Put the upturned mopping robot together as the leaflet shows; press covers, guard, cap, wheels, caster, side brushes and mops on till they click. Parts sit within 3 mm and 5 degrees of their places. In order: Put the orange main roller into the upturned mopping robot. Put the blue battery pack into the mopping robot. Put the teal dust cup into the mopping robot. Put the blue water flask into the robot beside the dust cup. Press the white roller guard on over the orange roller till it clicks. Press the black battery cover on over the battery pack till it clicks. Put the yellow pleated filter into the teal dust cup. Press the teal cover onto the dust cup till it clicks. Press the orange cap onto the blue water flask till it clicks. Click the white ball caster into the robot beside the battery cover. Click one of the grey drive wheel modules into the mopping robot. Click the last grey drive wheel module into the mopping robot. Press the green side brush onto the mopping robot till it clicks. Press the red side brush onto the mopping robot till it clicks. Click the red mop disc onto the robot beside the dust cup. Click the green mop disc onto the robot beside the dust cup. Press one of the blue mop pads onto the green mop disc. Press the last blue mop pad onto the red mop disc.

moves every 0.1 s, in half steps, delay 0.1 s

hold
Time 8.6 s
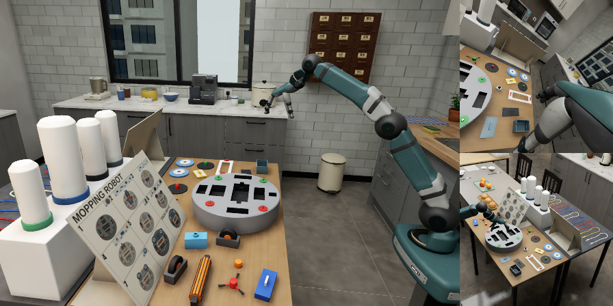C522 R553572548500600500421500561096t515488623i524605624m506606625e638566486

hold
Ri501500500
Ri502500500m501500500
Rm502500500
Rm502500500
hold
Ri501500500
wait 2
B500500504
B500500515
B501500530
R499500496 B501500544
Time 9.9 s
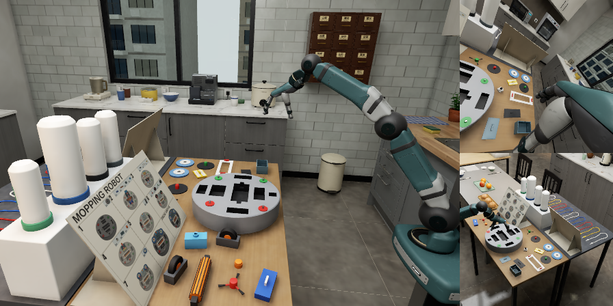C522 R550572544500600500420500559096t515488623i524605624m506606625e637566485

B501500557
B502500566
R500498498 B502500573
R498500498 B502500576
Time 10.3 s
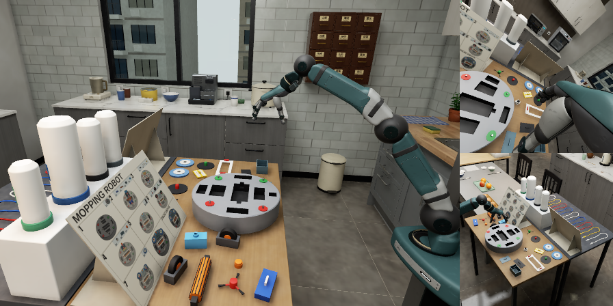C522 R536572518500600500411500545096t515488623i524605624m506606625e633566476

B502500577
B502500573
B501500567
B501500558
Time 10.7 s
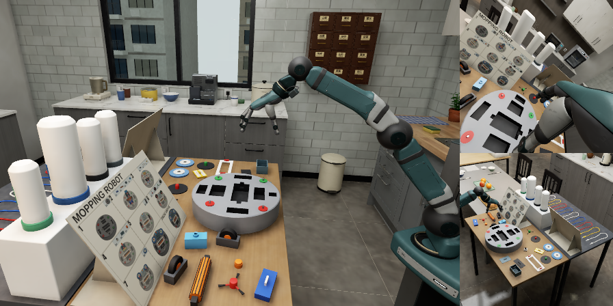C522 R525572483500600500403500524096t515488623i524605624m506606625e628566462

B501500546
R500500502 B501500532
B501500517
B503500507
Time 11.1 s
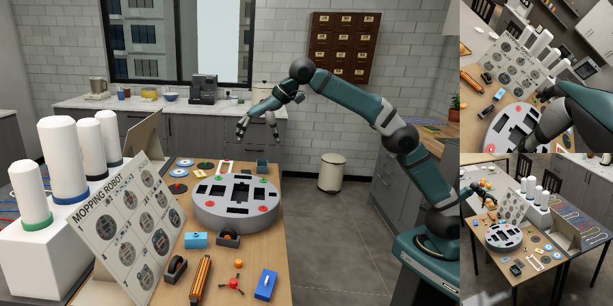C522 R523572462500600500401500513096t515488623i524605624m506606625e627566453

R500500502 B511500508
B522500517
R495502495 B534501528
B544501537
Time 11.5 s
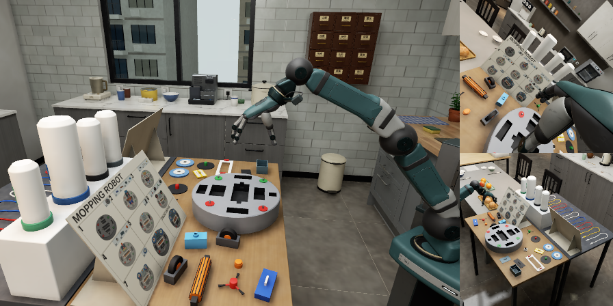C522 R519572457500600500401500510096t515488623i524605624m506606625e623566449

B552502544
B559503549
R501500498 B565503554
B568503555
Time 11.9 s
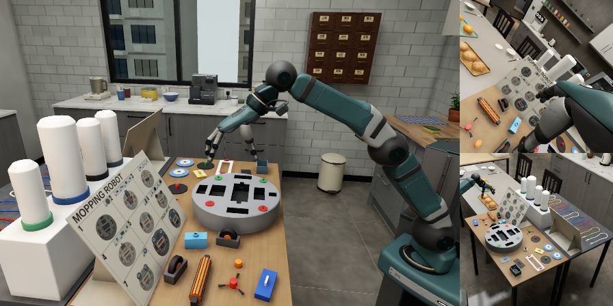C522 R499572419500600500400500496096t515488623i524605624m506606625e606566430

B570504558
B570504558
B567504554
B562503550
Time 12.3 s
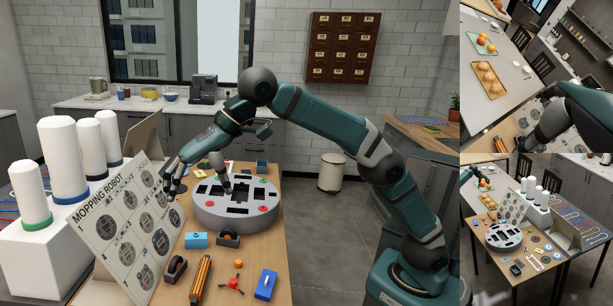C522 R483572372500600500402500479096t515488623i524605624m506606625e587566401

B556503545
B548502539
B539502532
B528501523
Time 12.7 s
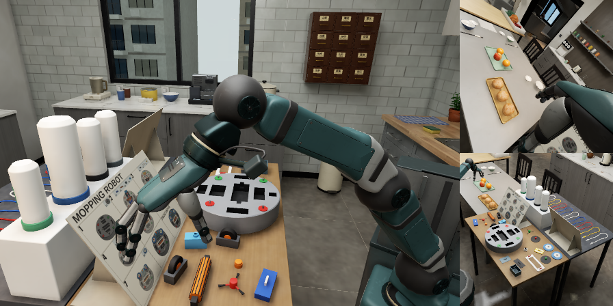C522 R476572338500600500405500468096t515488623i524605624m506606625e575566375

R502498504 B517501513
R500498506
hold
hold
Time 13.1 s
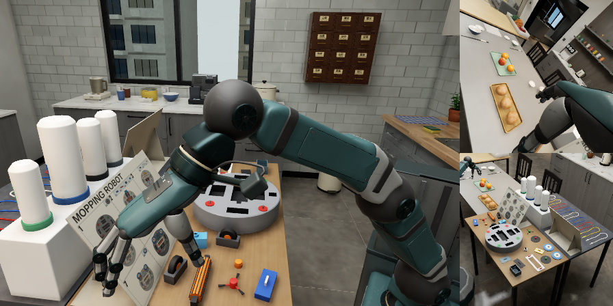C522 R475572325500600500407500464096t515488623i524605624m506606625e571566366

hold
hold
hold
R496500526500504500500t500502501i500497501m500498500 B500500500
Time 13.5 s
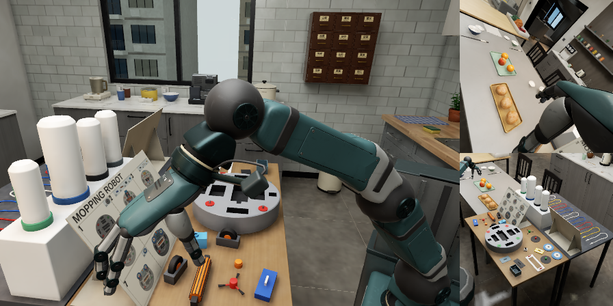C522 R475572325500600500407500464096t515488623i524605624m506606625e571566366

R493500554500510500500t500511501i500485501m500488500
R491500584500516500500t500512501
R491502603500520500500t500512501i500489500m500488500
R495508614500520500500t500508501i500490500m500488500
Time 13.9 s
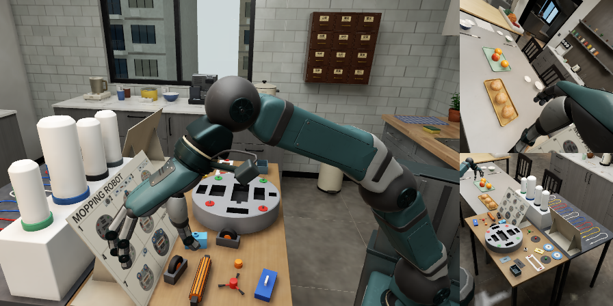C522 R473572337500600500404500472081t515497624i524591626m506596625e574563370

R499514618500520500500t500504499i500489500m500488500
R504522619500522500500t500502498i500490500m500488500
R506528619500522500500t500507499i500496500m500495500
R510538614500520500500t500510500i500498500m500496500
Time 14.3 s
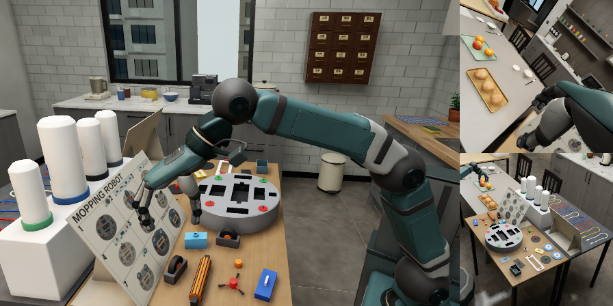C522 R473576361500600500401500487061t515505625i524580626m506581625e582558379

R514548610500520500500t500503500i500497499m500497499
R518560602500518500500t501517498i499489498m500489497
R519570595501518498500t500504500i499500500m500499500
R521582584501516498500t500506499i500500501m500499500
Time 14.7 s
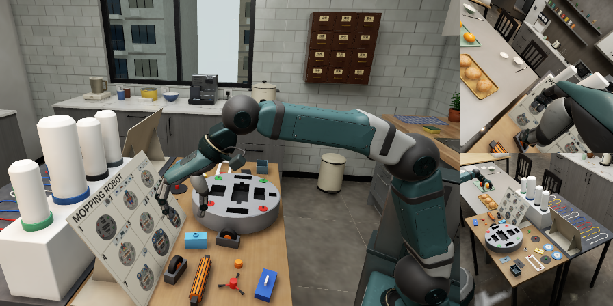C522 R476585379500600499400500500048t515513624i524575625m506576624e591554384

R518590574502514501500t499496501i501506501m500505502
R517598560502512501500
R514604549500510500500i500502500
R512610539501506498500t500499500
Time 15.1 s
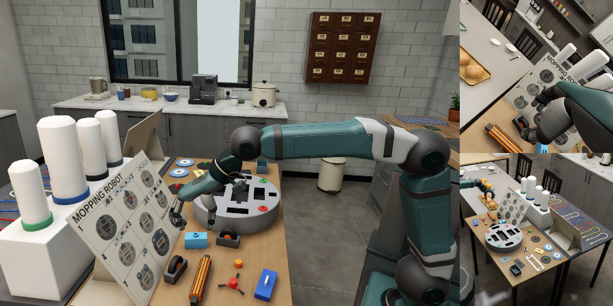C522 R480604394500600500400500510047t515516625i524578626m506578625e597552387

R509612529501504498500
R507608519500504500500
R504600511
R502580507
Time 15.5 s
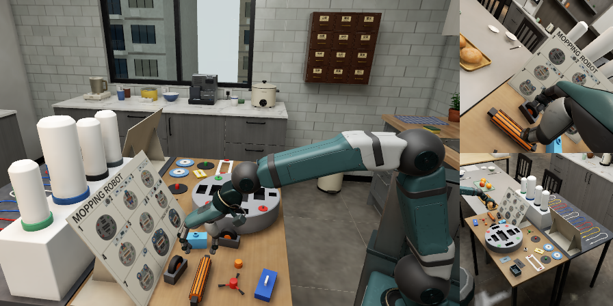C522 R482627400500600500401500514048t515515625i524578626m506578626e596553388

R502556504
R502528501
hold
hold
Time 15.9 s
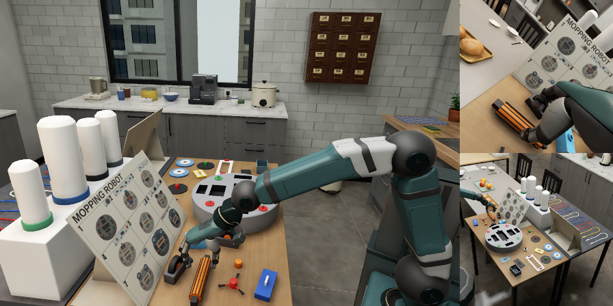C522 R482639401500600500401500515048t515515625i524578626m506578626e592554388

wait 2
R502510504
R501520508500502500500
R499526507
R499526504
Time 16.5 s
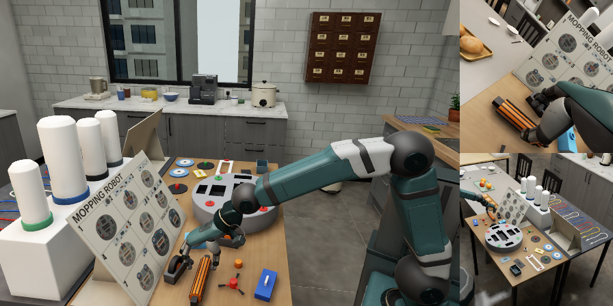C522 R482642402500600500401500515048t515515625i524578626m506578626e592554389

R500530503
R500532503t500506500i500495500m500494500
R500530500
R500522500i500495500m500494500
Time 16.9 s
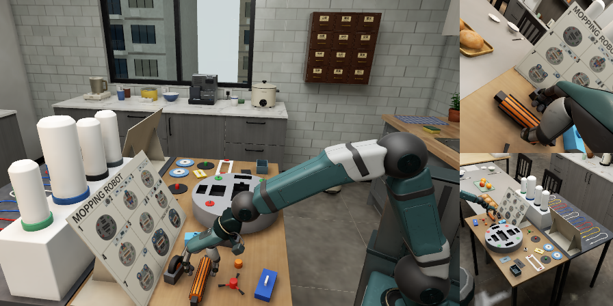C522 R482647402500600500401500515046t515516625i524577626m506577626e589555389

Rt500505500i500494500m500494500
R500504500t500505500i500494500m500494500
Rt500505500i500494500m500494500
Rt500505500i500494500m500500499
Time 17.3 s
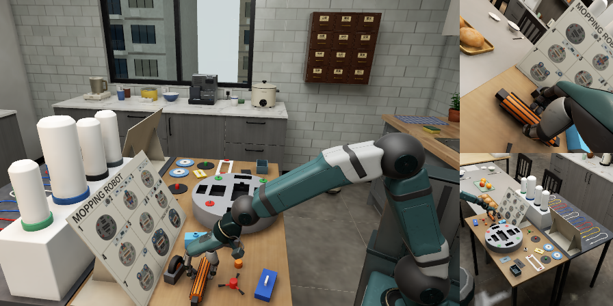C522 R482650402500600500401500515030t515524625i524569626m506569626e588555389

Rt500501500i500499500m500499500
Rt500507498i500497499m500496498
Rm500495499
Rt501508498i499495498m500494498
Ri499495499
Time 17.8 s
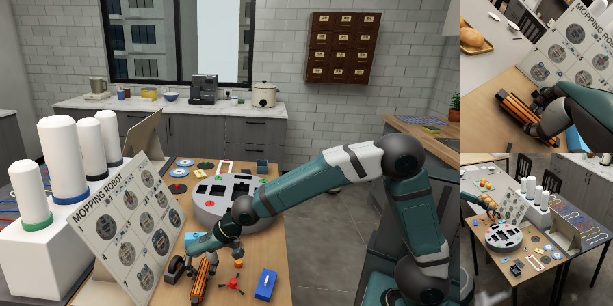C522 R482650402500600500401500515027t515526624i524568626m506568625e588555389

Rm500495499
hold
hold
hold
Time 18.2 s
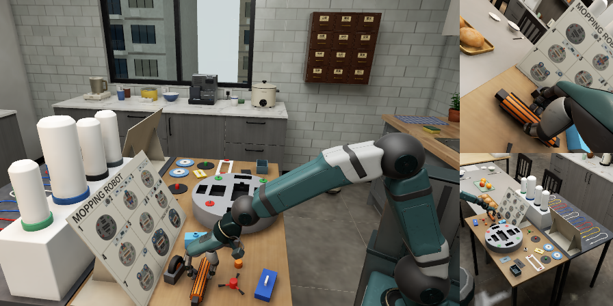C522 R482650402500600500401500515026t515526624i524567626m506567625e588555389

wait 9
Rt500504499i500498499m500498499
Rt499500500i500499500m500499500
Rt500498500i500502500m500502500
Rt500496500i500504500m500504500
Rt500490500i500511500m500511500
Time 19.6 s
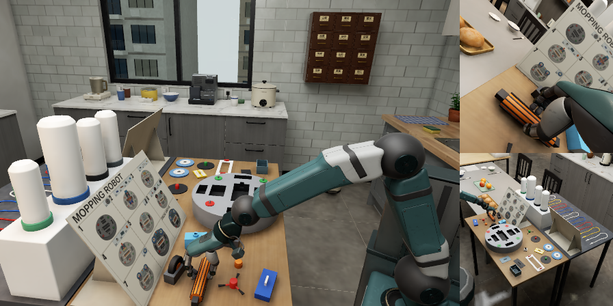C522 R482650402500600500401500515029t515524624i524568626m506568626e588555389

Ri500511500m500512500
Rt500494500i500507500m500508500
Ri500502500m500502500
Rm500499500
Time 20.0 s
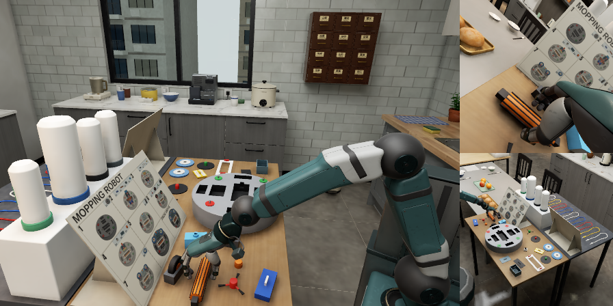C522 R482650402500600500401500515049t515515624i524579626m506579626e588555389

Ri500499500
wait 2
R500482500
R500464500
R500448500
R500446500
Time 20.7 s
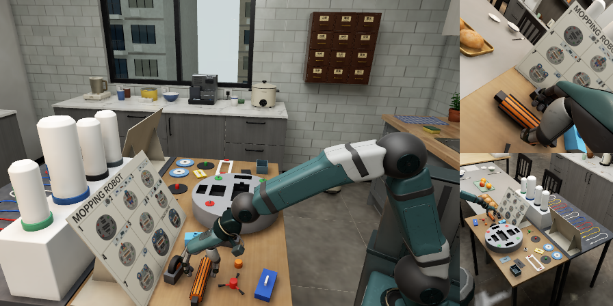C522 R482647402500600500401500515049t515515624i524578626m506579626e589555389

R500464500
R500484500
hold
hold
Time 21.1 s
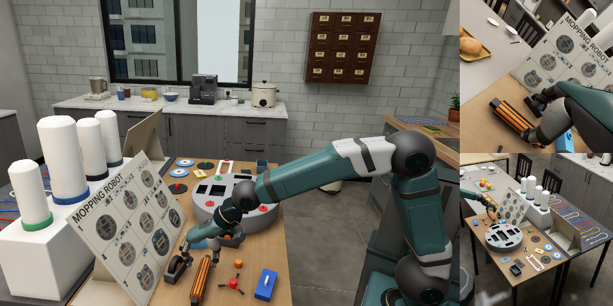C522 R482639402500600500401500515049t515515624i524578626m506579626e592554389

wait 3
R503510500
R503518500
R503524500
R501524498
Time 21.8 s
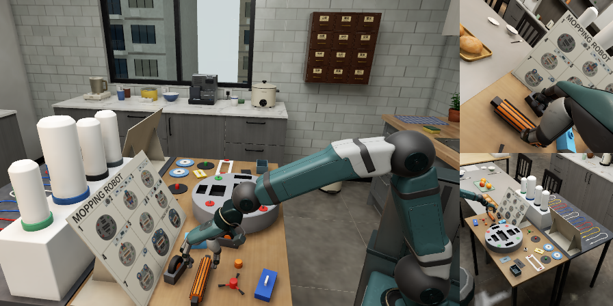C522 R483641402500600500401500515049t515515624i524578626m506579626e592554389

R501528498
R500532500t500505500i500494500m500494500
R500530500
R500524500t500505500i500494500m500494500
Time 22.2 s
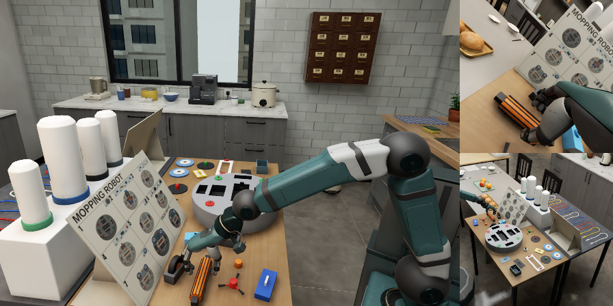C522 R483647402500600500401500515047t515516624i524577626m506578626e590555389

Rt500504500i500494500m500494500
R500504500t500504500i500494500m500494500
Rt500504500i500497500m500494500
Rt500504500i500501500m500500499
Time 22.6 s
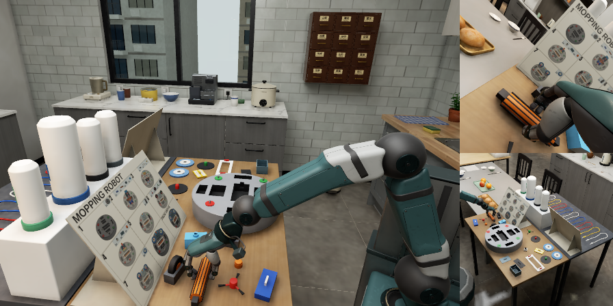C522 R483650402500600500401500515035t515521624i524570626m506571626e588555389

Rt500505500
Rt500505500i500501500
Rt500505500m500501500
Rt500503499i500497499m500499500
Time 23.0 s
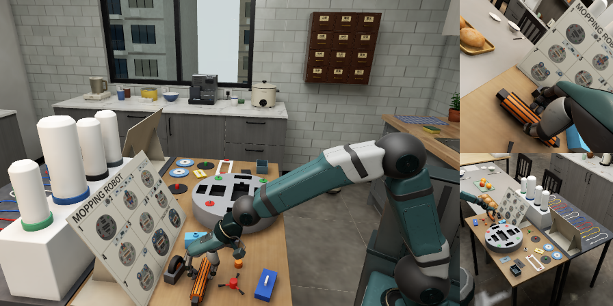C522 R483650402500600500401500515029t515526625i524570626m506570625e588555389

Rt500505499i499495499m500497500
hold
Rt501506498i500495499m500496499
hold
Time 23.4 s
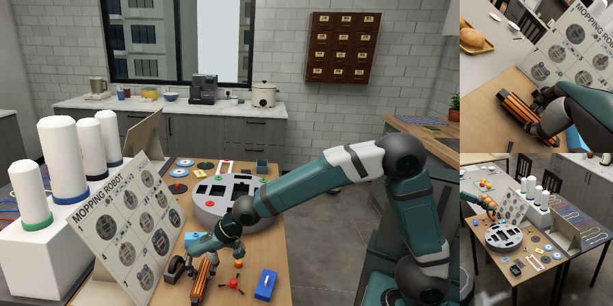C522 R483650402500600500401500515026t515527624i523568625m506569625e588555389

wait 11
Rt500503500i500498500m500499500
Rt500501500i500499500m500499500
Rt500498500i500502500m500502500
Rt500496500i500504500m500504500
Ri500504500m500504500
Rt500497500
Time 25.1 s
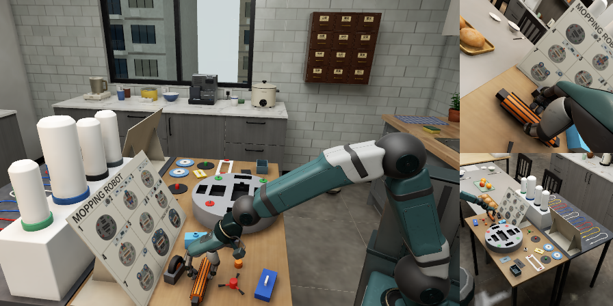C522 R483650402500600500401500515030t515525624i524570625m507570625e588555389

Rt500497500
hold
R500502500
R500506500t500499500
R500506500t500505500i499494500m500495500
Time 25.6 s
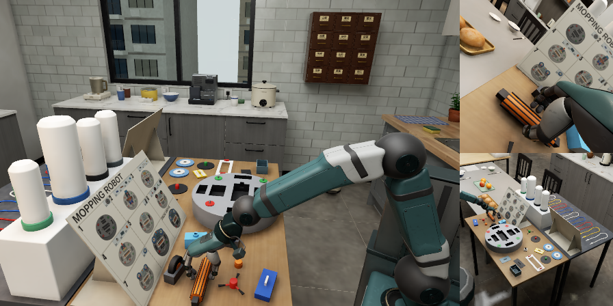C522 R483650402500600500401500515037t515521624i524573626m507573625e588555389

R500504500
Ri500494500m500495500
Rt500502500i500498500m500499500
Rt501508498i499496498m500497498
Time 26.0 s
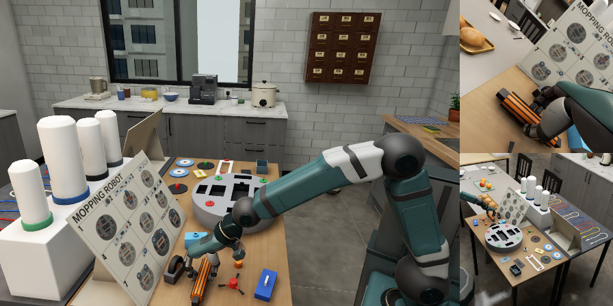C522 R483651402500600500401500515031t515523624i524569626m507569626e588555389

Rt501514497i499493498m499494498
Rt501516496i499492498m499493498
Ri499492498
Rm500493498
Ri499491498
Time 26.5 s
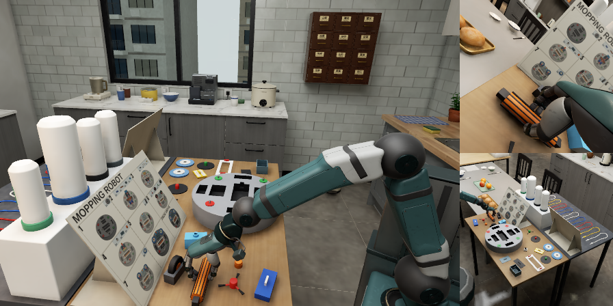C522 R483651402500600500401500515028t515525624i524568625m506568625e588555389

Ri499492498
R500490500
R500468503
R499442510500502500500
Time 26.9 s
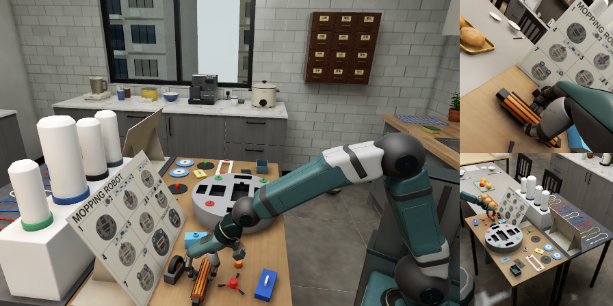C522 R483651402500600500401500515028t515525624i524568625m506568625e588555389

R497422521500504500500
R496418539500508500500
R496424560500512500500
R498438580500516500500
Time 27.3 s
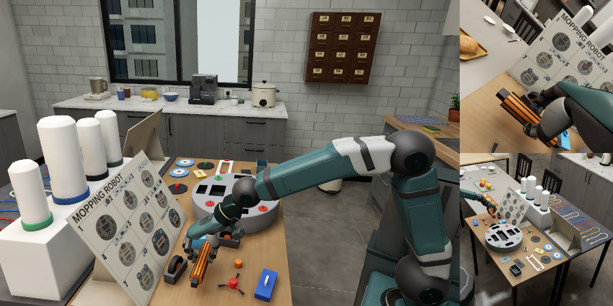C522 R482637406500600500402500518028t515525624i524568625m506568625e593554389

R499452591500518500500
R502466599500518500500
R507478603500520500500
R512486605500520500500
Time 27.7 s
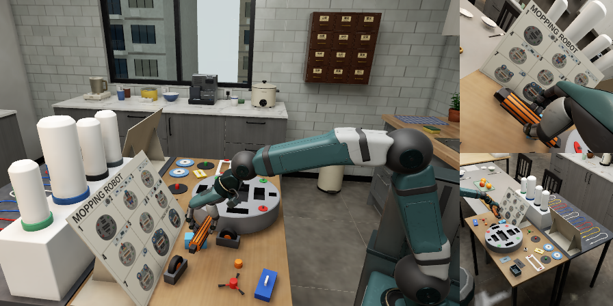C522 R482626424500600500405500530028t515525624i524568625m506568625e593554393

R515492602502518501500
R516496592503516500500
R514498575500512500500
R512500550500508500500
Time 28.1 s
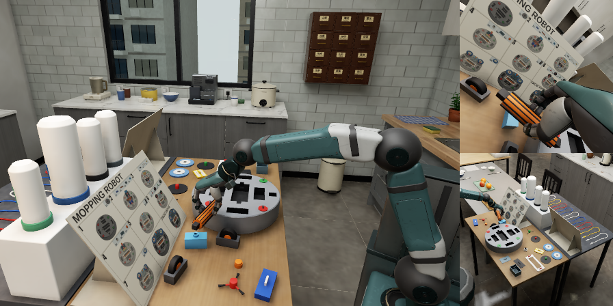C522 R484624441500600500409500542028t515525624i524568625m506568625e591555398

R506500524
hold
R502498501500500500500
hold
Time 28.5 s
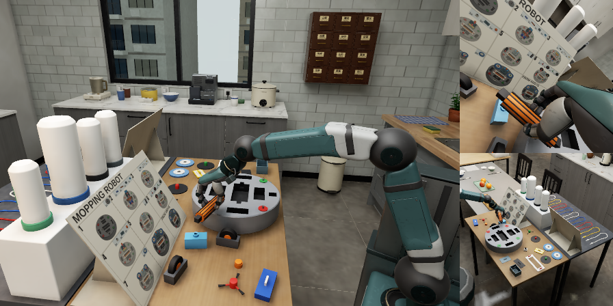C522 R486624450500600500411500546028t515525624i524568625m506568625e590556400

hold
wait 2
B495500503
R500500500 B486500509
B476500516
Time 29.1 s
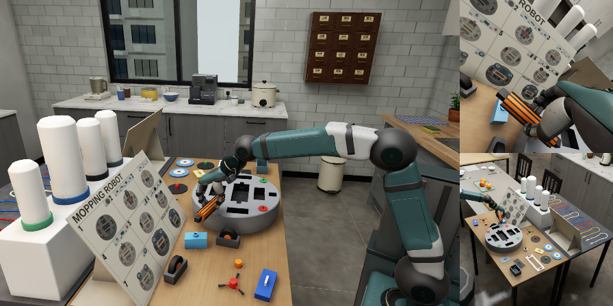C522 R486624450500600500411500546028t515525624i524568625m506568625e591556400

B466499523
B458499529
B449498533
B443498537
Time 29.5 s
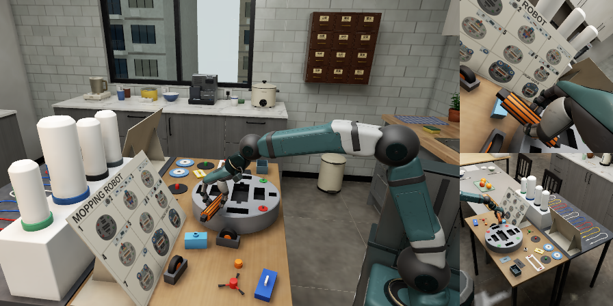C522 R490624452500600500409500541028t515525624i524568625m506568625e597556409

B437498541
R499500499 B433497543
B430497546
B428497547
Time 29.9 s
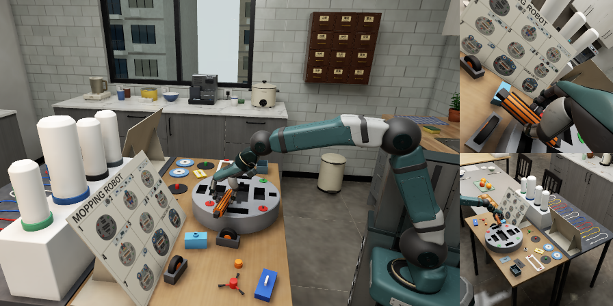C522 R498624458500600500405500530028t515525624i524568625m506568625e609556427

B428497546
B430497546
B433497543
B438497540
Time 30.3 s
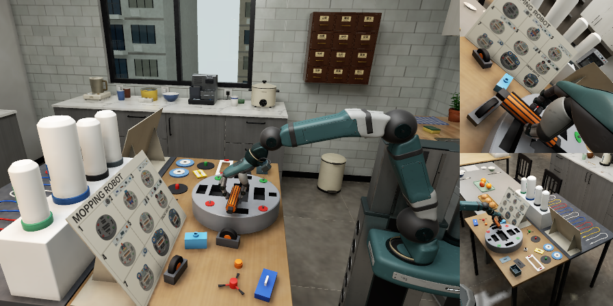C522 R506624465500600500401500516028t515525624i524568625m506568625e620556450

B444498536
B451498531
B459499526
B468499520
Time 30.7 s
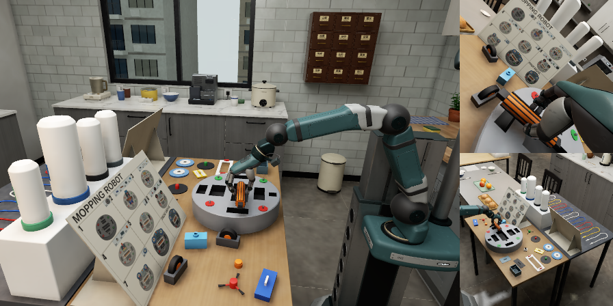C522 R511624471500600500400500507028t515525624i524568625m506568625e627556469

R500500500 B478499514
R500500500 B488499508
hold
hold
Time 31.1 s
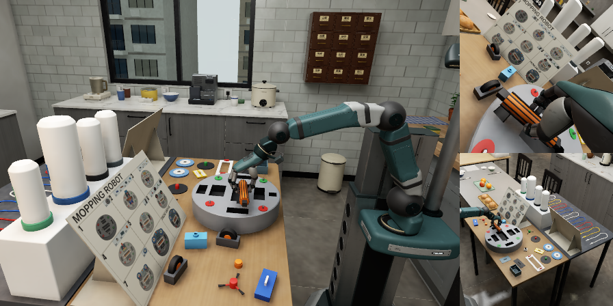C522 R513624475500600500400500501028t515525624i524568625m506568625e629556478

hold
hold
hold
R496500528501504497500 B500500500
